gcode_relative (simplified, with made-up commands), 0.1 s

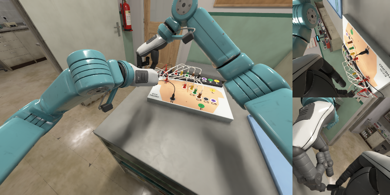R 564 0 191, 0 3 -100, 1 100 3, 0, tips 15 36 124, 16 58 125, 7 45 63. L 531 0 186, 87 0 -50, -1 100 0, 9, tips 15 -30 124, 15 -64 126, 6 -44 72. Base. Head 0 43. Camera 201 0 391, 73 0 -68, 0 -100 0

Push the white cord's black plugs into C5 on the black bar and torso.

T1 G91 G1 X-0.4 Y-3.6 Z-0.5 A-0.2 B-0.2 C-0.3 S0.2
T2 G91 G1 X-5.7 Y10.9 Z3.1 A0.0 B0.0 C0.0 S9.5
T2 M100 (middle) 0.1 0.1 1.6
